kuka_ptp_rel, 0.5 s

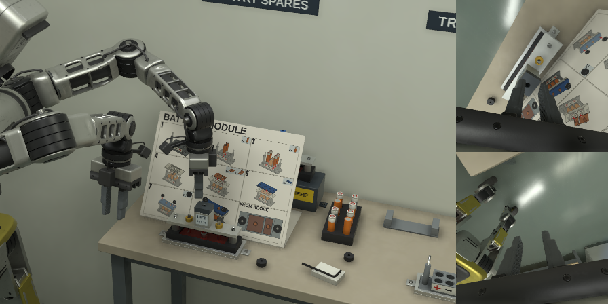R joints 117 1 -111 96 -61 78 12, 348 27 196, -5 -17 -98, 95 -30 0, 32. L joints 108 39 -118 86 -74 75 54, 507 225 159, 0 0 -100, -22 98 0, 22. Torso joints 477. Base. Camera 842 -1295 1078, -15 88 -46, 98 18 3

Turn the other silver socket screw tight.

L: PTP_REL {A1 4.93, A2 3.59, A3 -6.83, A4 9.89, A5 0.18, A6 -5.08, A7 55.83}
